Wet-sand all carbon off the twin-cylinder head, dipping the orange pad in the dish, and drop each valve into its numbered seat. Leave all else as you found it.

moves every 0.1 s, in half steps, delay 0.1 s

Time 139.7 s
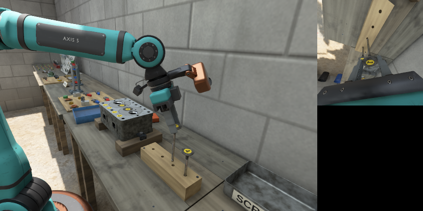C520 R515557364536593491525500597042

R430424594501482498500
R422438603501480498500
R419448609500478500500
R417456609502476501500
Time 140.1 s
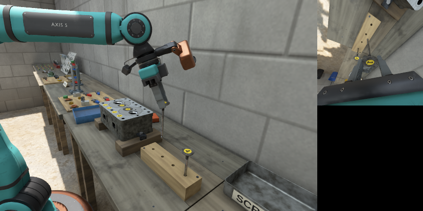C520 R505544379537593494516500599042

R416460611502474501500
R415464613502472501500
R415468613502472501500
R417474614502472501500
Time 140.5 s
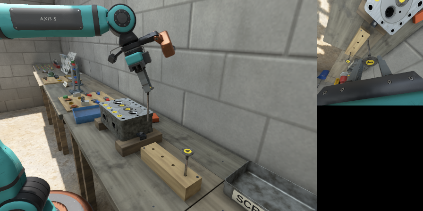C520 R491537397537593499502501600042

R416476616502472501500
R415480617502472501500
R413484616502474501500
R414488615502474501500
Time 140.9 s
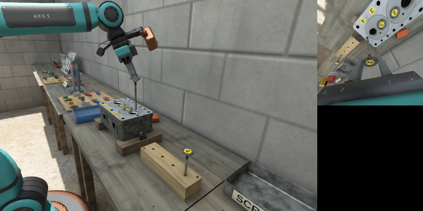C520 R478533416537593504486501599042

R414492615502476501500
R413498616502476501500
R414506615502480501500
R422520603502482501500
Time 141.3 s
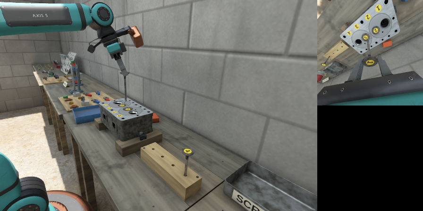C520 R464532435536593509472501596042

R434532587502486501500
R454542559
R474544531
R489534512
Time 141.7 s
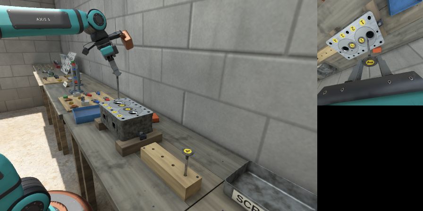C520 R453536450535593512464501593042

hold
hold
hold
hold
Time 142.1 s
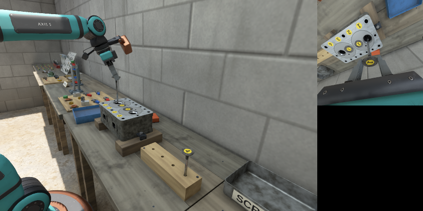C520 R452540452535593513464500593042

hold
hold
R499498497
hold
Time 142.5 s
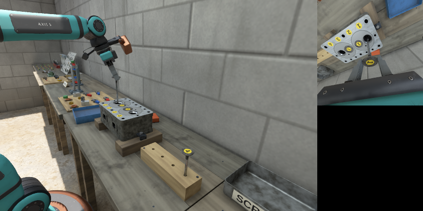C520 R452540452535593513464500593042

R501498498
hold
hold
hold
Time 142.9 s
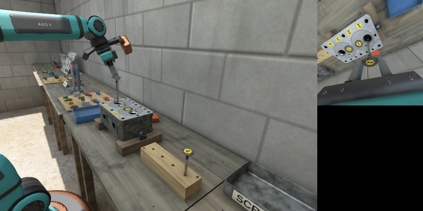C520 R452541452535593513464500593042

hold
R497512496
R496528498
R496536498
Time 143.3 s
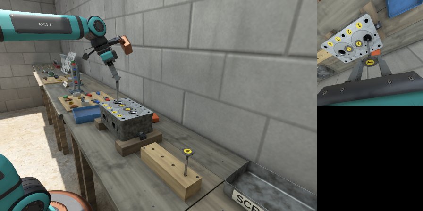C520 R452541452535593513464500593042

R496534498
R498528499
R499522497
hold
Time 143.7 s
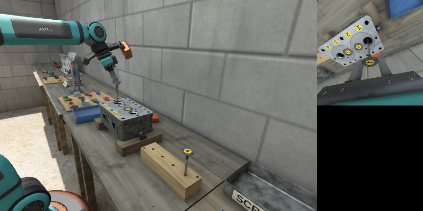C520 R452547452535593513464500593042

hold
R498500499
hold
R498498499
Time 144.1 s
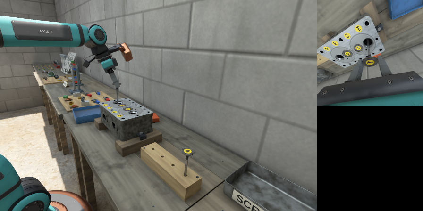C520 R452549452535593513464500593042

hold
R498512499
R498536499
R498566499
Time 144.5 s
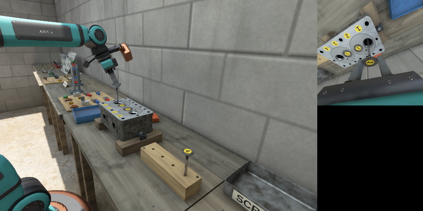C520 R452549452535593513464500593042

R499588497
R499588497
R497576496
R496552498500500500518
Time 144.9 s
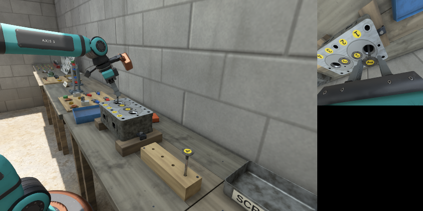C520 R452562452535593513464500593042

R496528498
hold
hold
hold
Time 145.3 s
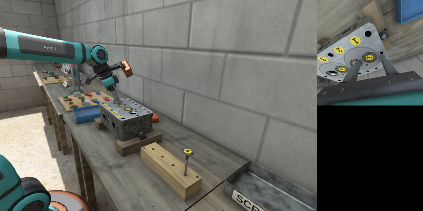C520 R452569452535593513464500593060

hold
R498474499
R502452496
R509442484
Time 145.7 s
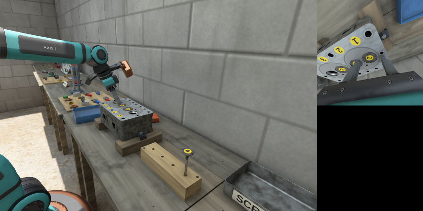C520 R452568452535593513464500593060

R522448469502502501500
R542464441500508500500
R560474417500512500500
R572484398500516500500
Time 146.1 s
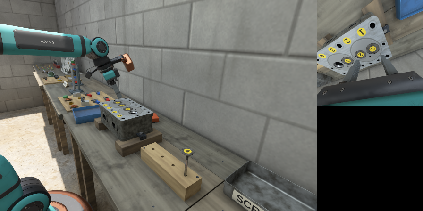C520 R455560448534593513465500594060

R577488389501518498500
R581492387499520497500
R582494385499520497500
R583498383498522499500
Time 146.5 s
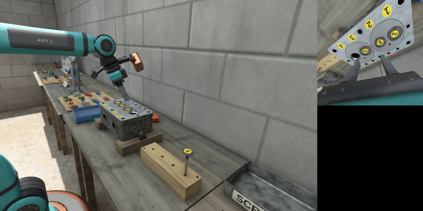C520 R468558431535593510474499597060

R581500382498524499500
R581500382498526499500
R583502383498526499500
R583502383498526499500
